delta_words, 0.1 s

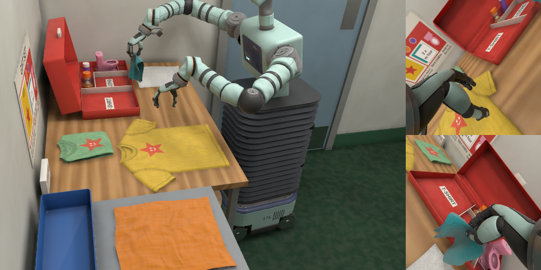R -269 725 1766, 0 100 0, -87 0 -49, 0, tips 13 34 103, 18 47 105, 4 48 104. L -96 779 1410, 0 100 0, 99 0 10, 54, tips 12 -6 104, 18 -73 106, 3 -73 105. Base. Camera 1671, 4 55 84, 100 -7 0

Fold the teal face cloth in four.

R left 7 down 4 away 16 cw 6 close 1t501508497i500494498m500497499 L open 1t500500500i500500500m500500500 B500500500
